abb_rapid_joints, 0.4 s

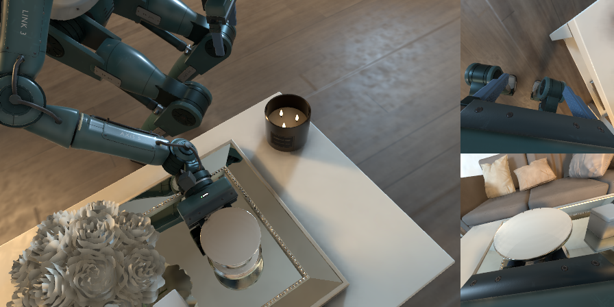R joints -1 60 -40 86 -39 -58 -56, 436 -567 504, 71 -65 -27, -68 -74 0, 37. L joints 58 7 -89 108 59 -97 99, 284 -53 567, 0 0 -100, 0 -100 0, 110. Torso joints 138. Camera 559 -784 1161, -23 52 -82, 96 26 -10
T_ROB_R: MoveAbsJ [-0.9,60.3,-39.9,86.4,-39.0,-58.3,-55.9], vmax, fine, tool0;
T_ROB_R: g_MoveTo 37.5;
T_ROB_L: MoveAbsJ [58.1,6.7,-88.9,107.9,58.9,-96.8,99.1], vmax, fine, tool0;
T_ROB_L: g_MoveTo 110.0;
Set_torso [138.4];

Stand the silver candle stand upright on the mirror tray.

T_ROB_R: MoveAbsJ [-0.4,58.9,-40.3,84.4,-40.3,-57.7,-55.2], vmax, fine, tool0;
T_ROB_R: g_MoveTo 28.0;
T_ROB_L: MoveAbsJ [58.1,6.7,-88.9,107.8,58.9,-96.8,99.0], vmax, fine, tool0;
